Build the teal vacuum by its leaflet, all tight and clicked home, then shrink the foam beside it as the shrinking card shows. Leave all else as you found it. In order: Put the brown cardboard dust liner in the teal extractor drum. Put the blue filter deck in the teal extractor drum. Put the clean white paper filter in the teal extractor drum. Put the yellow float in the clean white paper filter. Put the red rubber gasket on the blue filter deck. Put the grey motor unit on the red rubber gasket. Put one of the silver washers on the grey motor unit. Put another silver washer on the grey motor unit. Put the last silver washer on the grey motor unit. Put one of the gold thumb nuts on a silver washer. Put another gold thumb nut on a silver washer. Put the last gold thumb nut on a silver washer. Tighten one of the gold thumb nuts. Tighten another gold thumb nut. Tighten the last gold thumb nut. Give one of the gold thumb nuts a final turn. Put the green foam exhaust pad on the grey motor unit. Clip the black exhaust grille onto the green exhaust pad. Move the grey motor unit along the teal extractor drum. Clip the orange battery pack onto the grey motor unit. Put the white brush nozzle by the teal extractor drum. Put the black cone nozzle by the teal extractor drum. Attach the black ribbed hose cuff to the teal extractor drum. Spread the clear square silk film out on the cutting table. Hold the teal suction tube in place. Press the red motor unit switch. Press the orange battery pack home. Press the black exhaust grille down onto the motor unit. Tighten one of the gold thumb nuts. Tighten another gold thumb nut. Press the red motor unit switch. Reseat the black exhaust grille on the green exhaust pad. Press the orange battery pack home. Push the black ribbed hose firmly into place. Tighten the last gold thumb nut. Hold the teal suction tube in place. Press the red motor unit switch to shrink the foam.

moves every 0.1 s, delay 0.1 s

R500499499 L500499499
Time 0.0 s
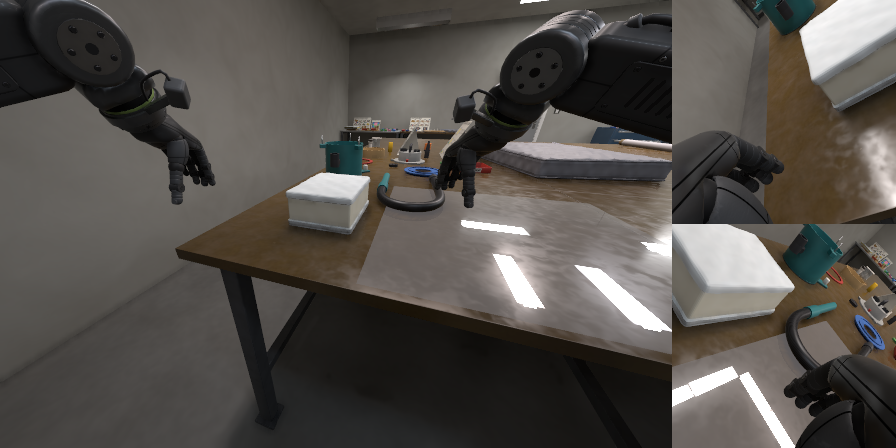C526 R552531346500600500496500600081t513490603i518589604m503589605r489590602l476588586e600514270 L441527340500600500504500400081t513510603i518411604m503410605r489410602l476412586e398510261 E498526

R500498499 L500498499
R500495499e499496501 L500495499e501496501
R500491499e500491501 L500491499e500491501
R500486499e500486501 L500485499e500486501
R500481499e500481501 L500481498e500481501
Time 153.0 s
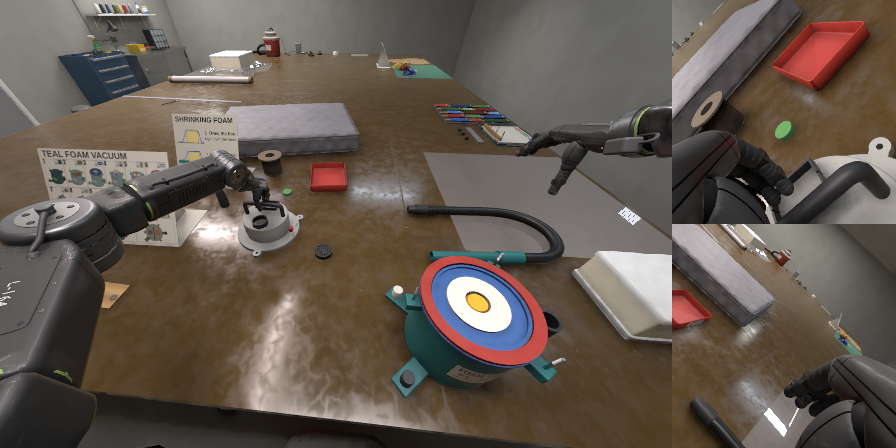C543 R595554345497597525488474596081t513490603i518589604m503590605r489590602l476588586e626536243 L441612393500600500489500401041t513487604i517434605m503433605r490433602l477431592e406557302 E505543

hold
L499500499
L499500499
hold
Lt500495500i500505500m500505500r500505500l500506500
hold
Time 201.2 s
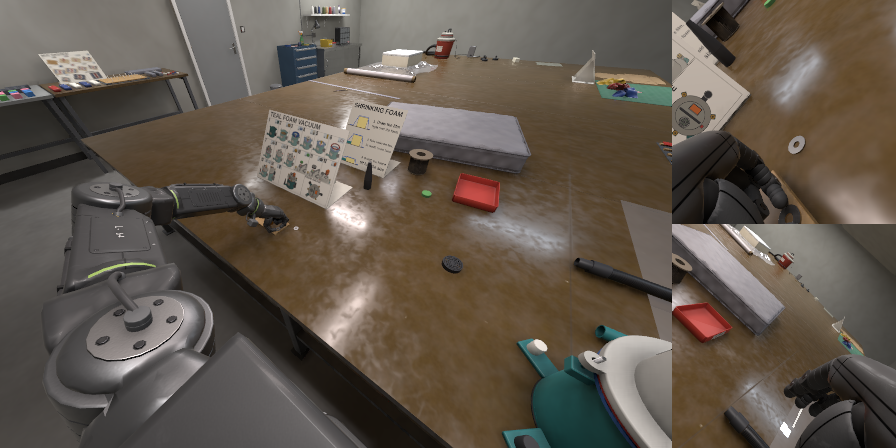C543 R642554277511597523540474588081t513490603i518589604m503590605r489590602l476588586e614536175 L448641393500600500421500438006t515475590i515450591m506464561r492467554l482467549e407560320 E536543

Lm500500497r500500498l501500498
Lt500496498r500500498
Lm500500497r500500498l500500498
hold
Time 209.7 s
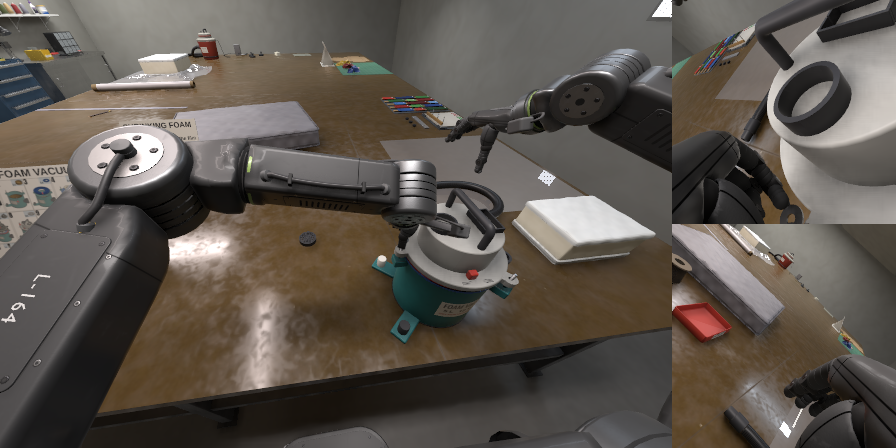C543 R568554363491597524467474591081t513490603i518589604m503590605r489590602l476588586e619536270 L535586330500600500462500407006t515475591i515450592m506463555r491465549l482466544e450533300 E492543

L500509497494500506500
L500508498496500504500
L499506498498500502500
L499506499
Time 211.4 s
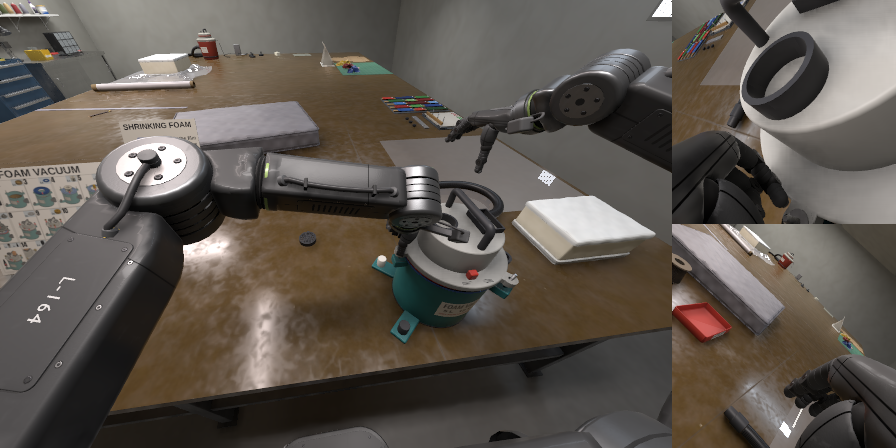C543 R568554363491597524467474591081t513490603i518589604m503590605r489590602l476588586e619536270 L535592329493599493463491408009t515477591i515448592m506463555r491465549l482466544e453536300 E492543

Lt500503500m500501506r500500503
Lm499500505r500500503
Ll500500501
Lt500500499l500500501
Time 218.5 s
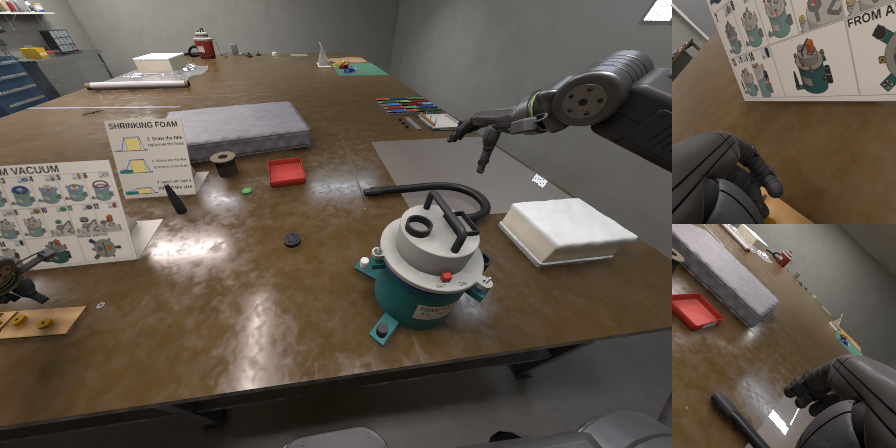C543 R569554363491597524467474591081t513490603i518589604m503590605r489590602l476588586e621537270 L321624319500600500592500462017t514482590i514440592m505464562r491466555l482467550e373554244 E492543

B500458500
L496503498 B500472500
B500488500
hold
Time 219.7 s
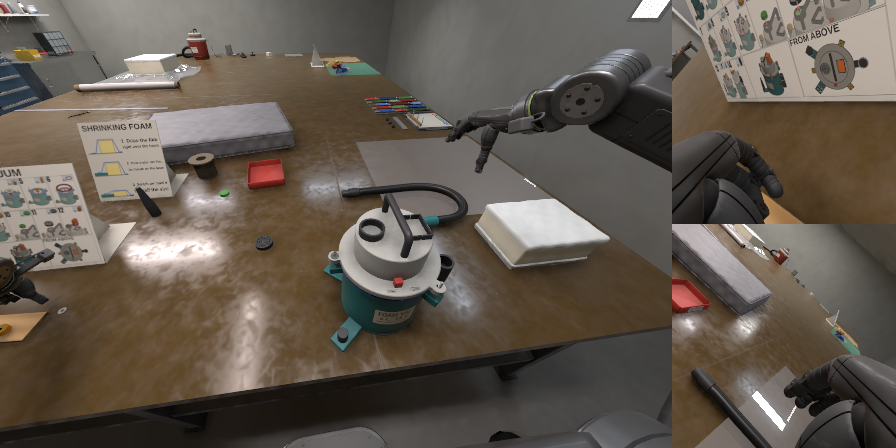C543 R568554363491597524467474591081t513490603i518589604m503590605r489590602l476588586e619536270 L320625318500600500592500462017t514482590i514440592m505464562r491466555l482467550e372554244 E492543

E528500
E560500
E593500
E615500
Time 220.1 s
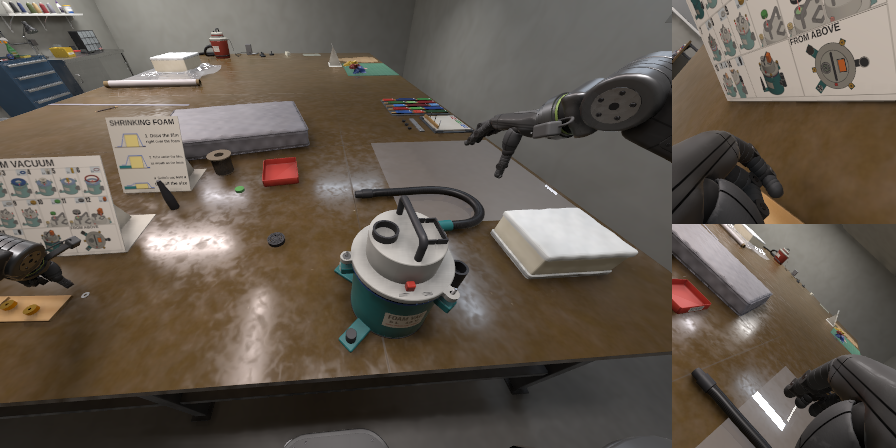C543 R581554355494597525477474594081t513490603i518589604m503590605r489590602l476588586e623536258 L330625336500600500588500453017t514482590i514440592m505464562r491466555l482467550e374554257 E498543

E621500
E611500
E584500
E549500
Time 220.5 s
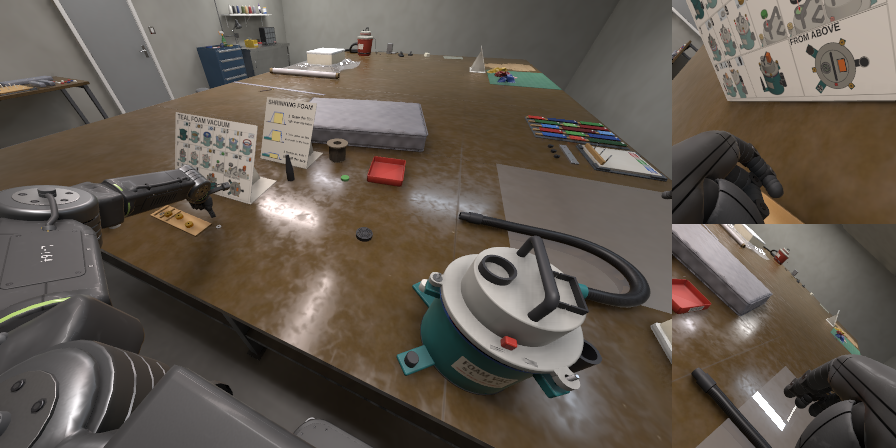C543 R632553300506597525524474594081t513490603i518589604m503590605r489590602l476588586e622536195 L402625404500600500555500416017t514482590i514440592m505464562r491466555l482467550e403554313 E527543

hold
hold
hold
hold
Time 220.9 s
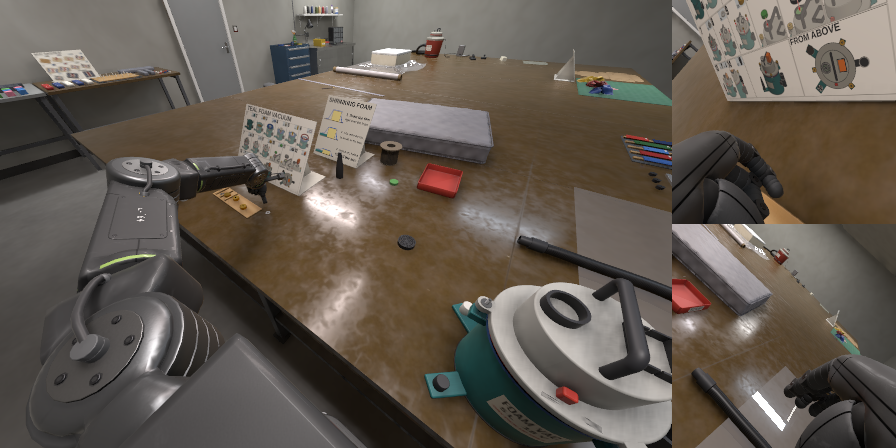C543 R642554277511597523540474588081t513490603i518589604m503590605r489590602l476588586e614536175 L433625418500600500540500408017t514482590i514440592m505464562r491466555l482467550e419554328 E536543

hold
hold
L499513498
L499526497
L499525497
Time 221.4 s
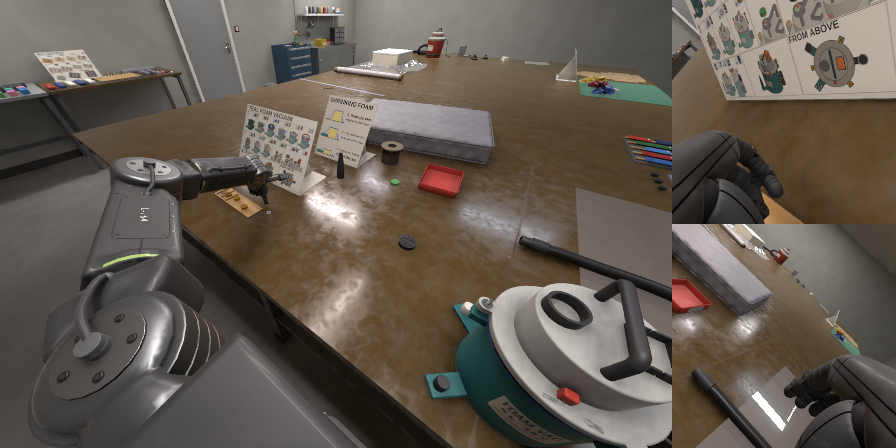C543 R642553277511597523540474588081t513490603i518589604m503590605r489590602l476588586e614536175 L433627418500600500540500408017t514482590i514440592m505464562r491466555l482467550e419555329 E536543

hold
hold
hold
L500499498
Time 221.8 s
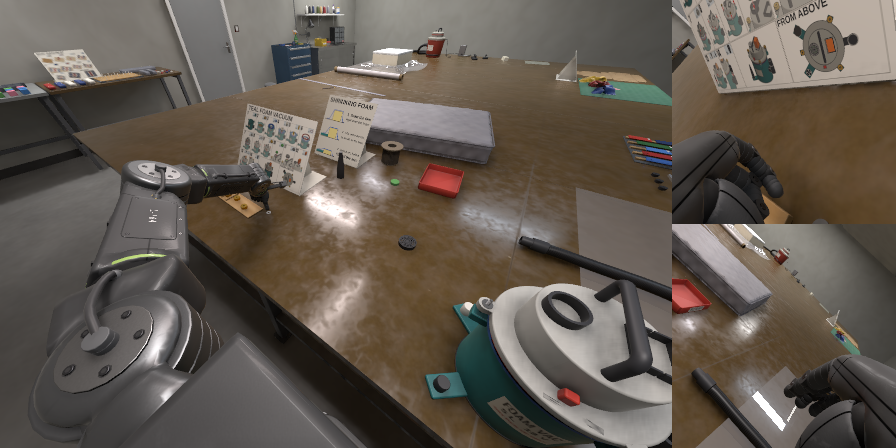C543 R642554277511597523540474588081t513490603i518589604m503590605r489590602l476588586e614536174 L433632417500600500540500408017t514482590i514440592m505464562r491466555l482467550e421557330 E536543

hold
L500505499
L500516499
L500522498
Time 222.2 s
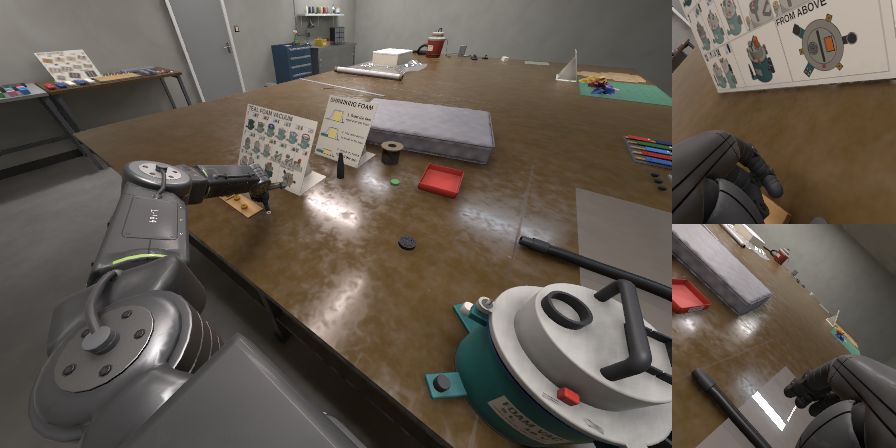C543 R642553277511597523540474588081t513490603i518589604m503590605r489590602l476588586e614536174 L433633417500600500540500408017t514482590i514440592m505464562r491466555l482467550e421557330 E536543

L500521498500499499500
L500517498
L499514499
L500510499500500500500
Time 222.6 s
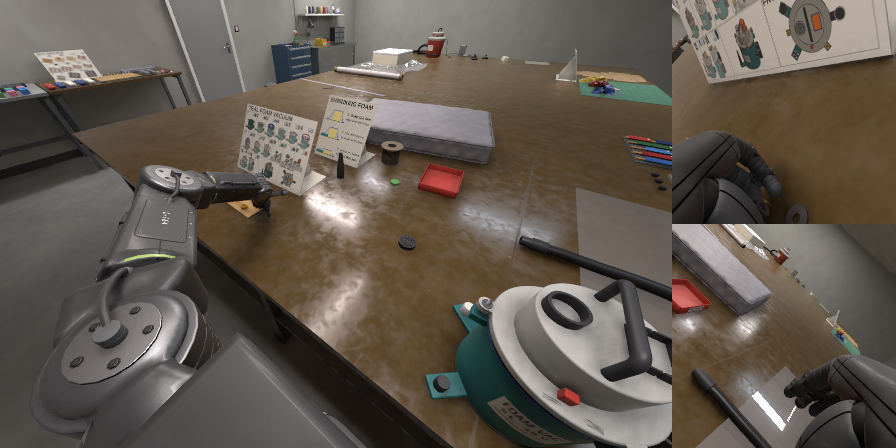C543 R642554277511597523540474588081t513490603i518589604m503590605r489590602l476588586e614536174 L433640417501600500540500408017t514482590i514440592m505464562r491466555l482467550e423560331 E536543

L500506499
hold
hold
hold
Lt500497500i500502500
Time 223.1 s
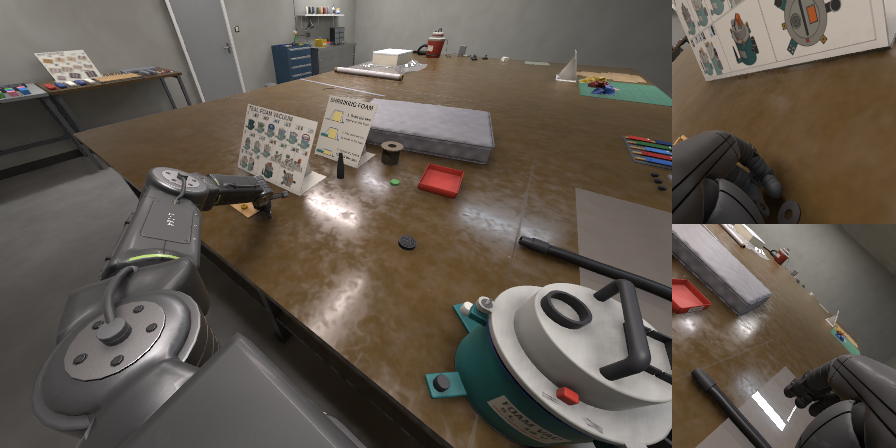C543 R642554277511597523540474588081t513490603i518589604m503590605r489590602l476588586e614536175 L433642417501600500540500408017t514482590i514440591m505464562r491466555l482467550e425562332 E536543

Lt500495500i500504500
Li500504501
Li500504501
Li500504501
Lt500498500i500504501
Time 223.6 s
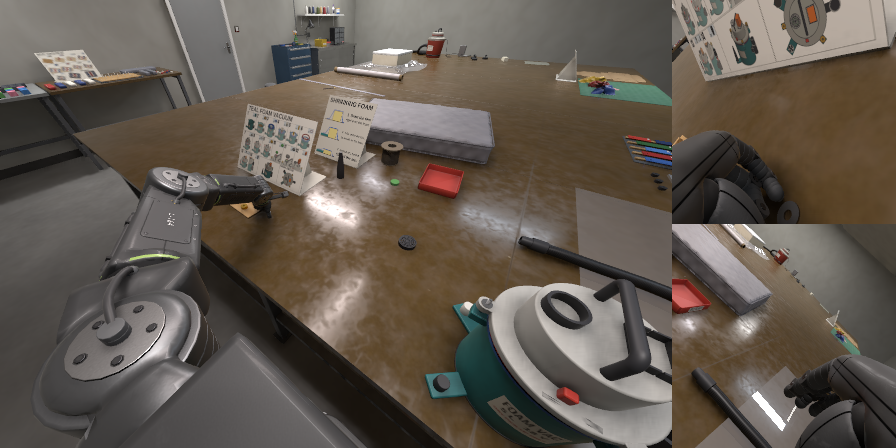C543 R642554277511597523540474588081t513490603i518589604m503590605r489590602l476588586e614536175 L433642417501600500540500408011t514477590i514443591m505464562r491466555l482467550e425562332 E536543

Lt500498500i500504501
Lt500497500i500504500
Lt500497500i500504500
Lt500497500i500504500
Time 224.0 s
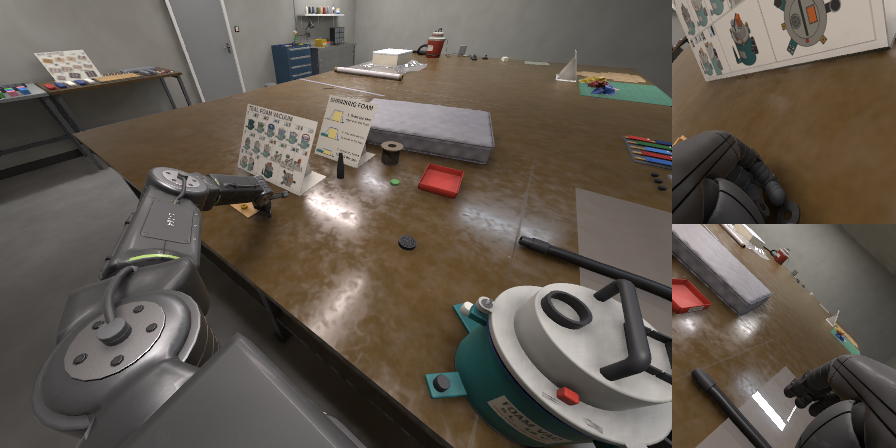C543 R642554277511597523540474588081t513490603i518589604m503590605r489590602l476588586e614536175 L433642417501600500540500408007t514475590i515447591m505464562r491466555l482467550e425562332 E536543

Lt500501500i500499500
Lt500500499i500502499
Lt501498498i501504498m500500497r500500497l500500498
L500500499
Lt500497499
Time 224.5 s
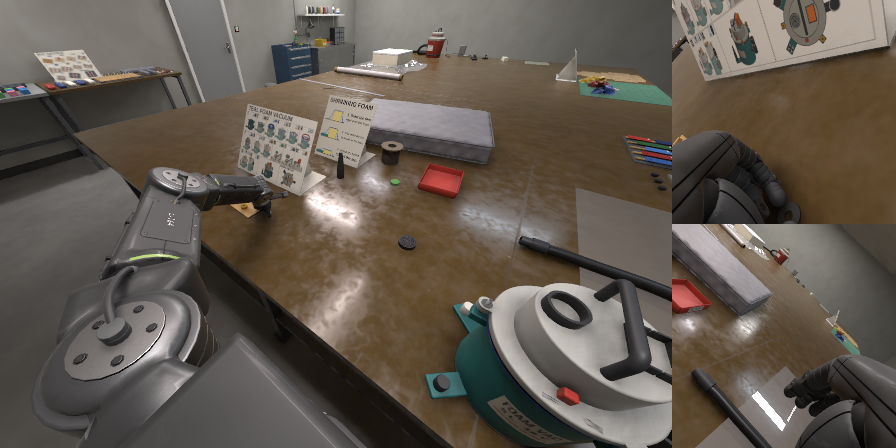C543 R642554277511597523540474588081t513490603i518589604m503590605r489590602l476588586e614536175 L433642417501600500540500408006t514474590i515448590m505464561r491466555l482467549e425562332 E536543

L500499498m500500497r500500498l501500498
Lr500500498
Li500504499m501500497r500500498l501500498
hold
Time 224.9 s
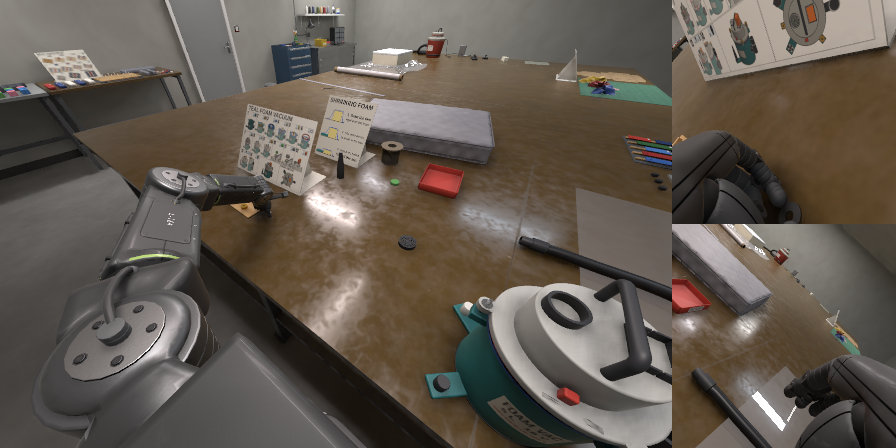C543 R642554277511597523540474588081t513490603i518589604m503590605r489590602l476588586e614536174 L433642417501600500540500408006t515474590i515449591m505464557r491466552l482467547e425561332 E536543

L499498499t500496499m500500498r500499498l500500498
hold
L500496499
L500494499i500502500m500499499r500499499l500499499
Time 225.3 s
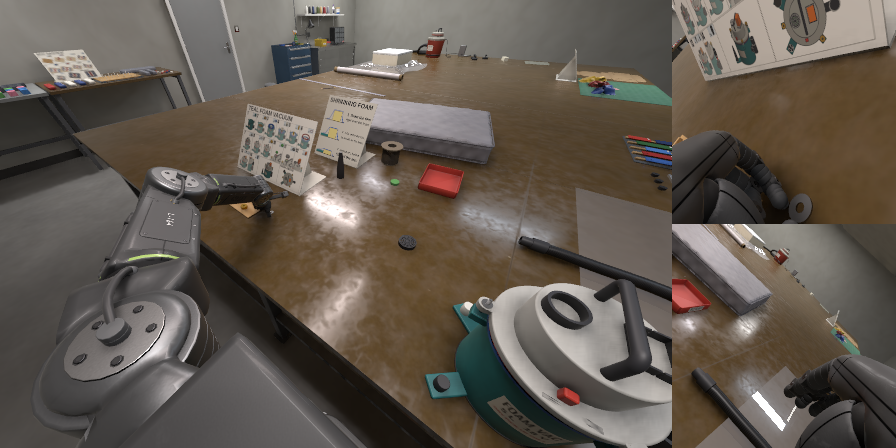C543 R642554277511597523540474588081t513490603i518589604m503590605r489590602l476588586e614536174 L433642417500600500540500408002t515472589i515451590m505464555r492466550l482467545e425561332 E536543

L500491499t500498500i500502500r500499499
L500488499t500498502i500502502m500500508r500501506l500501506
L500484499t500497502i500503502
L500480499t500497501i500503501
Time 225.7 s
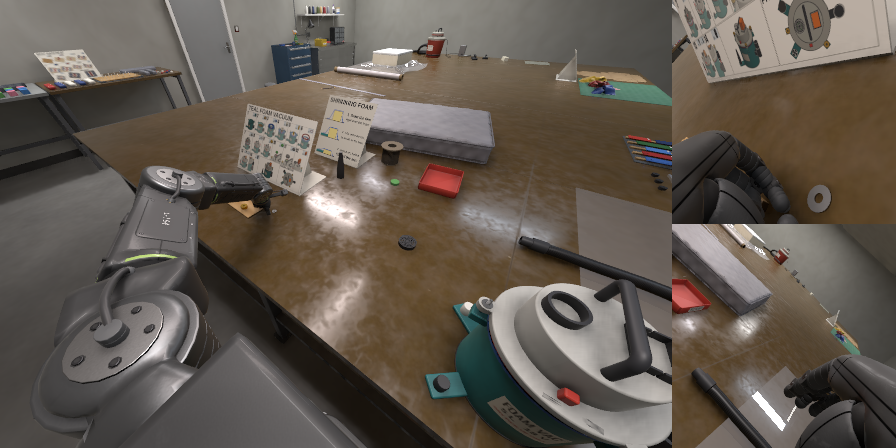C543 R642553277511597523540474588081t513490603i518589604m503590605r489590602l476588586e614536174 L433640417501600500540500408000t515470589i516454591m505463556r492465550l482466545e424560331 E536543

L500480499t500496500i501504500
Lt500495500
Lt500498499i500502499
Lt501496497i501505497m500500498r500500498l501499498
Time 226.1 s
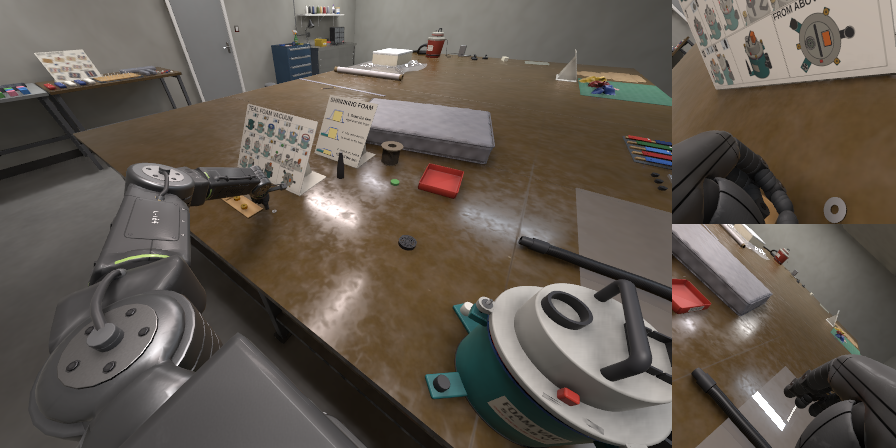C543 R642553277511597523540474588081t513490603i518589604m503590605r489590602l476588586e614536174 L433634417501600500540500408000t515466591i516456592m505464562r492466555l482468550e421558330 E536543

Lt501496497m500500497
Li501505497r500500497
Lt500496498m500500498l500500499
L501500499t500500499i500500498m500500499r500500499
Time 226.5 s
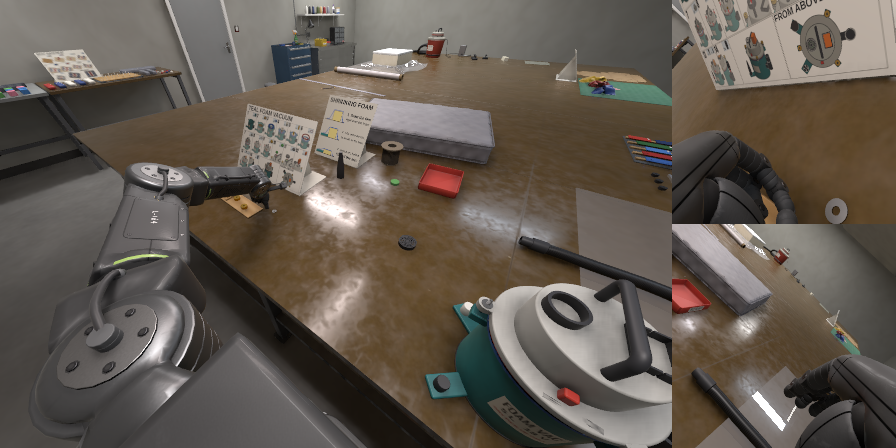C543 R642554277511597523540474588081t513490603i518589604m503590605r489590602l476588586e614536174 L433634417500600500540500408000t515466590i517457592m505463559r492466553l482467548e421558330 E536543

L503502500t499509501i498491500m500500502r500500502l500500501
L505503501t499514500i498484500m500500503r500500502
L506504501t499514501i497485501m500500503
L506504502r500500502l500500501
L506504501t500504500
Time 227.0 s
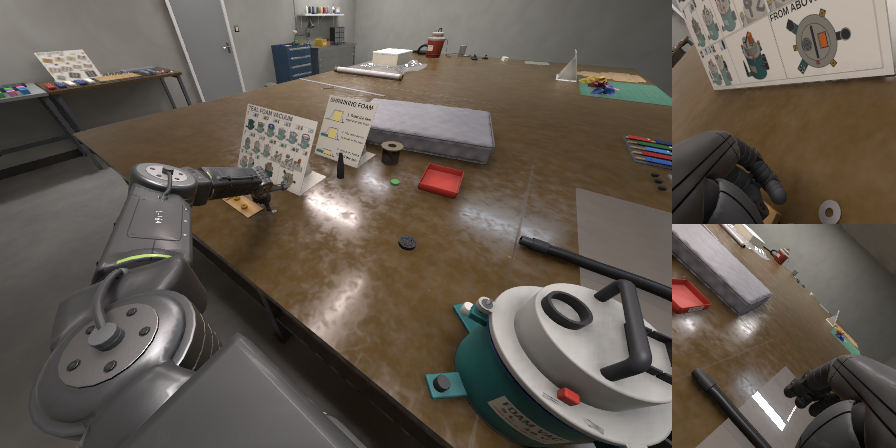C543 R642553277511597523540474588081t513490603i518589604m503590605r489590602l476588586e614536174 L435635418500600500540500408011t514477591i515444592m505464562r492466554l482467549e422559331 E536543

L506504501
L506504501
L506504501500501501500
L505504501
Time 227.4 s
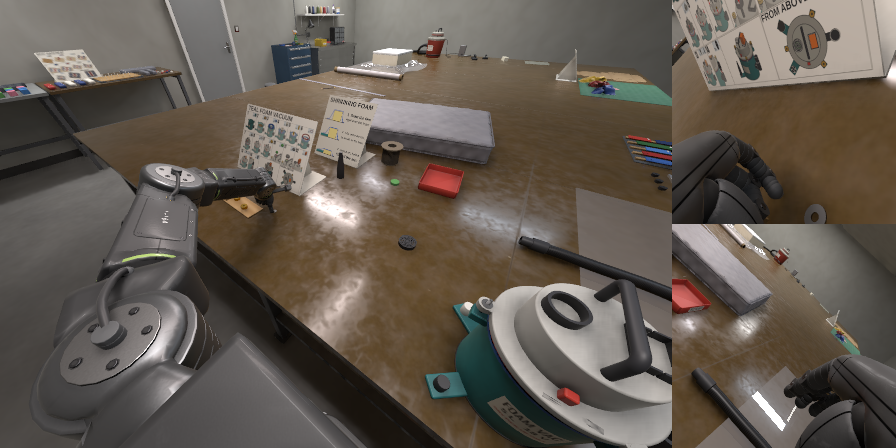C543 R642553277511597523540474588081t513490603i518589604m503590605r489590602l476588586e614536174 L437637418501600500540500408017t514481591i514440592m505464562r492466556l482467550e425560332 E536543

L503508501
L502512500
L501513499
L500511499
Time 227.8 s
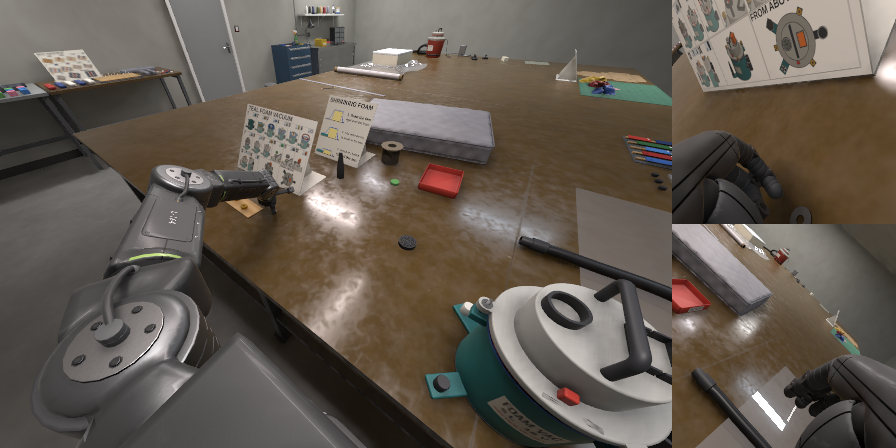C543 R642554277511597523540474588081t513490603i518589604m503590605r489590602l476588586e614536174 L438640419500600499539500408017t514481591i514440592m505464562r492466556l482467550e427561333 E536543

L500507499
hold
hold
hold
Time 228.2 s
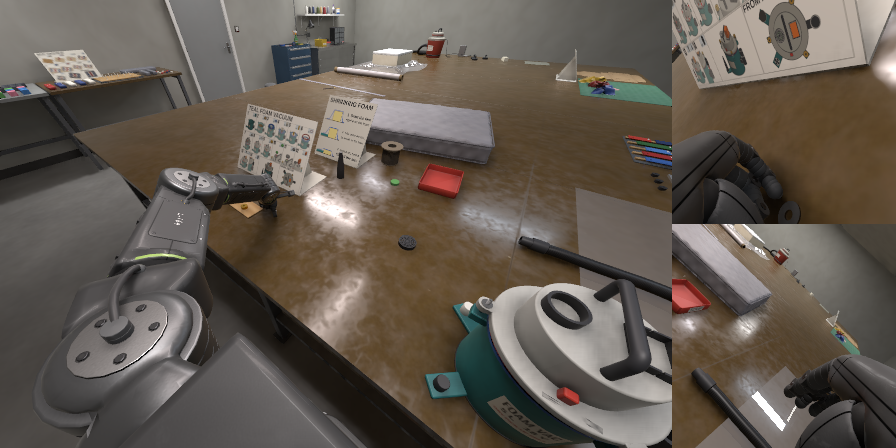C543 R642554277511597524540474588081t513490603i518589604m503590605r489590602l476588586e614536175 L438642419500600500539500408017t514481591i514440591m505464562r492466556l482467550e429563334 E536543

Li500499501
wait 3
L501501499
hold
hold
Lt501495500i501504501
hold
Li501504501
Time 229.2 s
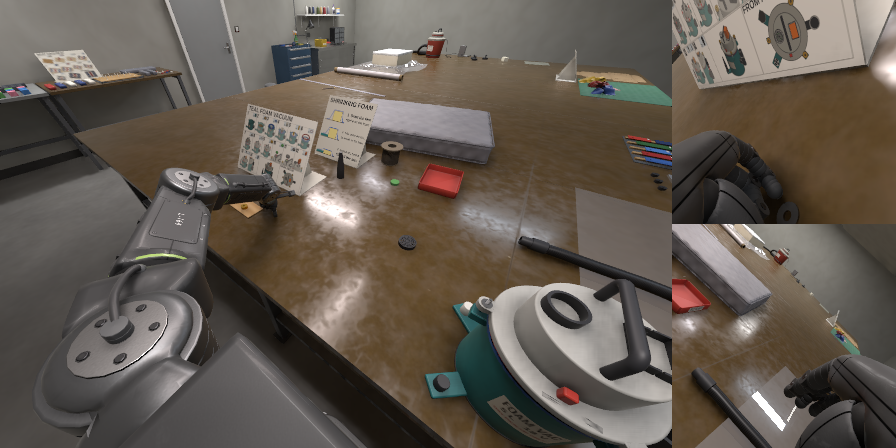C543 R642554277511597523540474588081t513490603i518589604m503590605r489590602l476588586e614536175 L438642420500600500540500408016t514481591i514441591m505464562r492466556l482467550e429563334 E536543

Li500505500
Lt500499500
Lt500498500i500504501
Lt500497500i500504501
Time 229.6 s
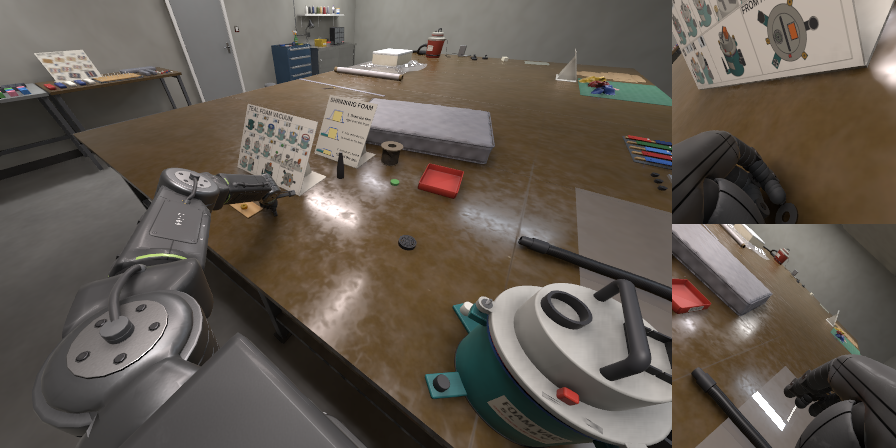C543 R642554277511597523540474588081t513490603i518589604m503590605r489590602l476588586e614536175 L439642420500600500539500408008t514476590i515447591m505464562r492466556l482467550e429563334 E536543

Lt500497500i500504501
Lt500497500i500504500
Lt500500499i500501499
Lt501497498i501504498m500500498r500500498l500500499
Lm500500497l500500498
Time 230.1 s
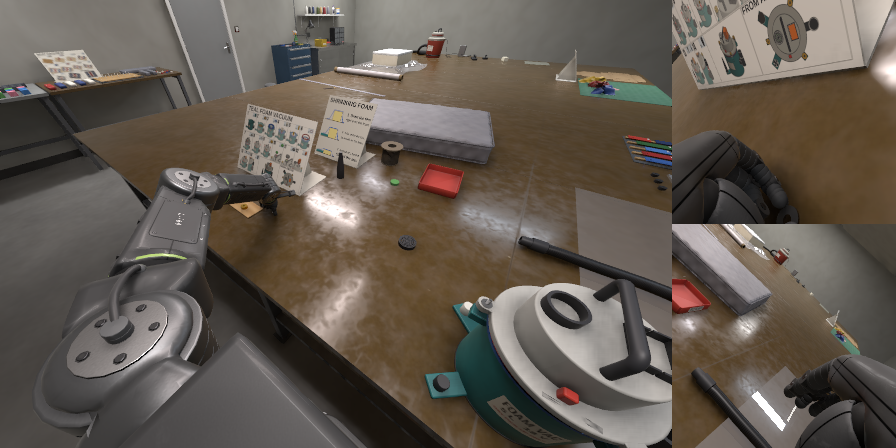C543 R642554277511597523540474588081t513490603i518589604m503590605r489590602l476588586e614536175 L439642420500600500539500408006t514474591i515449592m505464562r492466556l482467550e429563334 E536543

Lt500496499r500500497
Lm500500497l501500498
L499500499m500500497r500500498l501499498
Lr500500498
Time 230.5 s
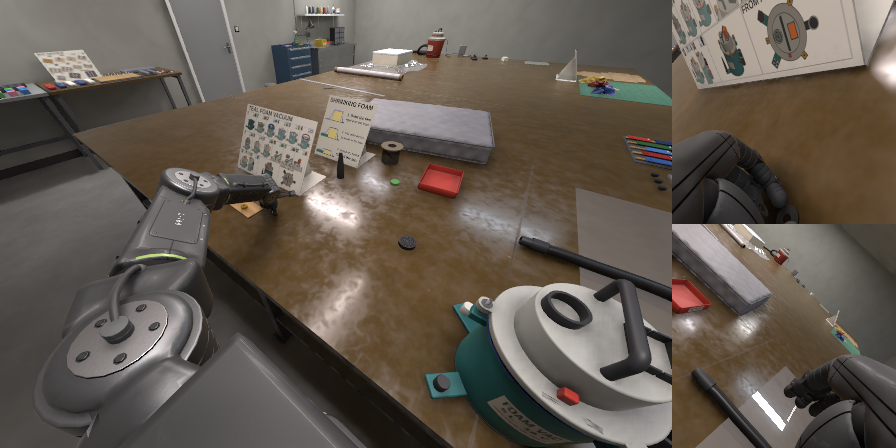C543 R642554277511597523540474588081t513490603i518589604m503590605r489590602l476588586e614536175 L439642420500600500539500408006t515474590i515449591m505463559r492466553l482467548e429563334 E536543

Lm500500497r500500498l500500498
L499500498
Lr500499498l500500498
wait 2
L499499499
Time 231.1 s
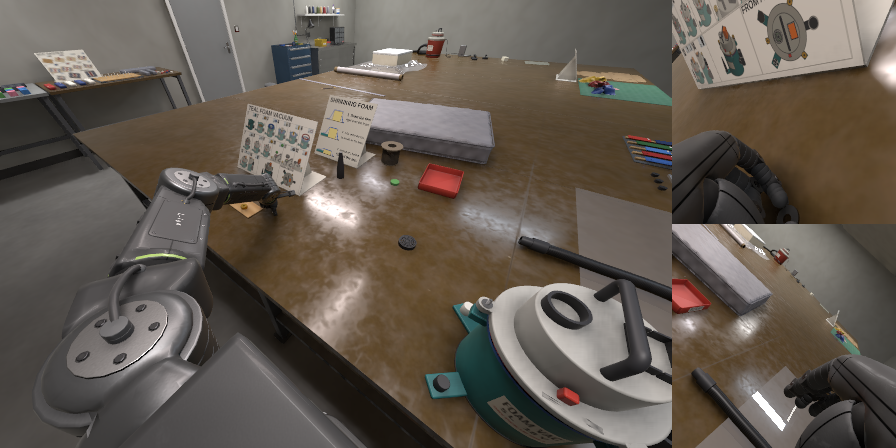C543 R642554277511597523540474588081t513490603i518589604m503590605r489590602l476588586e614536174 L438642419500600500539500408006t515474590i515449591m505463555r492465549l482466544e429563333 E536543

Lm500499499r500499499l500499500
L499498499
hold
L500495499
L500492499
